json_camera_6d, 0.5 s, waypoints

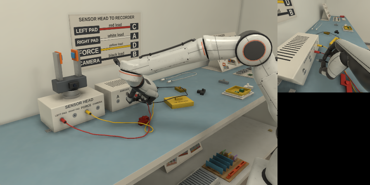R -14 41 1137, -31 64 70, 80 -22 56, 0, tips 24 51 154, 27 79 156, 9 64 89, -15 61 80, -31 59 73. Base. Camera 488, -1 -94 -35
{"arm": {"position": [-0.014, 0.041, 1.137], "rotation": [-0.513, -0.733, 0.447, 0.800, -0.219, 0.559], "gripper": 0.000, "thumb": [0.024, 0.051, 0.154], "index": [0.027, 0.079, 0.156], "middle": [0.009, 0.064, 0.089], "ring": [-0.015, 0.061, 0.080], "little": [-0.031, 0.059, 0.073]}, "base": [0.000, 0.000, 0.000]}

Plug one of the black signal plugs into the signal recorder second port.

{"arm": {"position": [-0.020, 0.048, 1.146], "rotation": [-0.516, -0.730, 0.448, 0.797, -0.218, 0.563], "gripper": 0.000, "thumb": [0.026, 0.054, 0.153], "index": [0.027, 0.076, 0.156], "middle": [0.009, 0.063, 0.089], "ring": [-0.014, 0.061, 0.080], "little": [-0.031, 0.060, 0.073]}, "base": [0.000, 0.000, 0.000]}
